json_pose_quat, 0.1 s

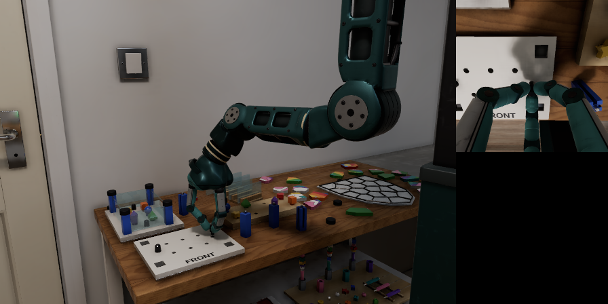R 380 88 47, 0 0 -100, -63 -77 0, 7, tips 0 -12 152, 10 6 152, -10 6 152. Base. Camera -234 516 381, 77 -60 -22, -62 -78 -3
{"arm": {"position": [0.380, 0.088, 0.047], "rotation": [0.001, -0.942, 0.336, 0.000], "gripper": 0.007, "thumb": [0.000, -0.012, 0.152], "index": [0.010, 0.006, 0.152], "middle": [-0.010, 0.006, 0.152]}, "base": [0.000, 0.000, 0.000]}

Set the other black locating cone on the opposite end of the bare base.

{"arm": {"position": [0.381, 0.088, 0.041], "rotation": [0.001, -0.942, 0.336, -0.001], "gripper": 0.000, "thumb": [0.000, -0.005, 0.148], "index": [-0.001, -0.001, 0.146], "middle": [0.001, 0.000, 0.146]}}
